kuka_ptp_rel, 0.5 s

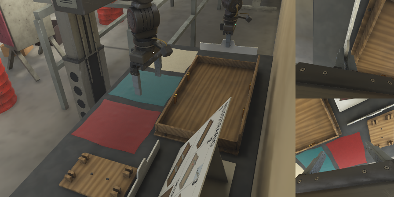R joints 106 42 -118 101 -70 8 147, 524 -337 259, 0 0 -100, 0 -100 0, 110. L joints 85 35 -120 78 -57 3 144, 562 351 96, 1 -1 -100, 17 -99 1, 6. Torso joints 885. Base. Camera 950 -957 734, -47 66 -58, 85 53 -7

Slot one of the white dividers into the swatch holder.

R: PTP_REL {A1 0.07, A2 -0.03, A3 0.03, A4 0.07, A5 -0.06, A6 0.03, A7 0.09}
L: PTP_REL {A1 -0.26, A2 -7.66, A3 4.46, A4 9.43, A5 -5.12, A6 -5.72, A7 15.12}
L: GRIP(0.0)
